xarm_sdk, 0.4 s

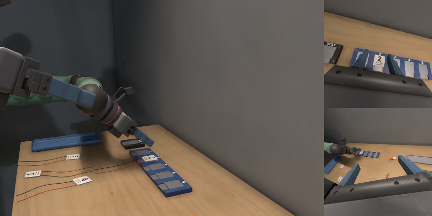R 566 -503 1156, 75 50 -44, 54 -84 -2, 110. L 775 -81 932, 74 8 -66, 11 -99 0, 54. Camera 593 -990 1234, 25 94 -22, 97 -26 -2
right.set_servo_cartesian([566.5, -502.6, 1155.9, -177.1, -64.2, 30.1])
right.set_gripper_position(850)
left.set_servo_cartesian([775.4, -81.3, 931.8, -180.0, -48.5, 6.4])
left.set_gripper_position(416)

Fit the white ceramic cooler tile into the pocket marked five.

right.set_servo_cartesian([566.0, -502.1, 1156.3, -177.3, -64.2, 30.3])
left.set_servo_cartesian([777.4, -96.1, 918.9, -179.8, -48.5, 6.5])
